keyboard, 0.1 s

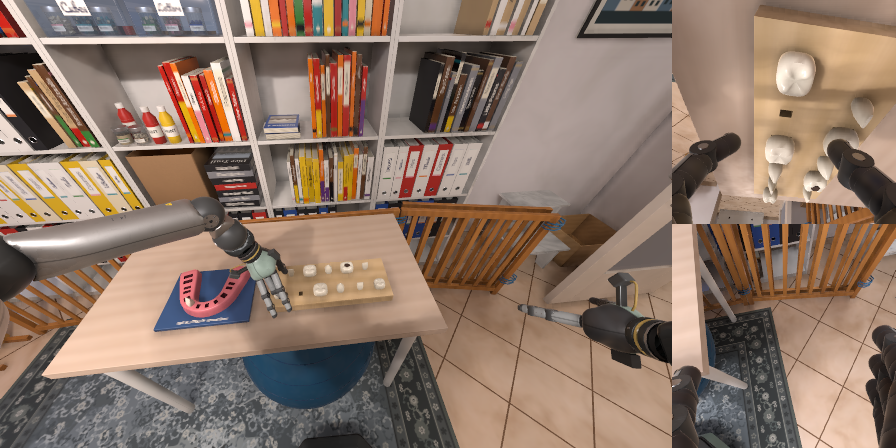R 505 481 255, 9 73 67, 100 -5 -8, 126, tips 0 -75 145, 23 74 147, 0 74 147, -23 74 147. L -159 590 407, 41 91 6, -17 1 99, 67, tips 0 43 145, 23 -103 129, 0 -41 146, -23 -103 129. Base. Camera 1444, 0 66 75, 100 0 0

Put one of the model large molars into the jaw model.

L> d23 f1 w3 q2
